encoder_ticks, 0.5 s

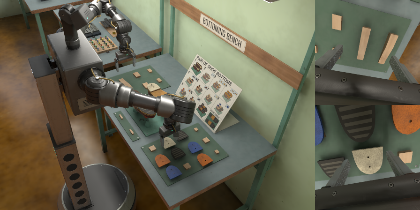R joints 85 44 -122 114 -58 -17 60, 413 -310 39, 0 0 -100, -99 -11 0, 83. L joints 104 41 -115 132 -71 -2 -89, 401 268 191, 0 0 -100, -100 -5 0, 108. Torso joints 837. Base. Camera -173 -1308 1315, 34 67 -66, 89 -45 0
3011,2545,663,3340,1388,1853,2731,83,3233,2513,740,3546,1235,2024,1032,108,837,0,0,2048

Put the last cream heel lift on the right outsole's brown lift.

2977,2540,666,3311,1405,1840,2766,83,3233,2513,740,3546,1235,2024,1032,108,837,0,0,2048
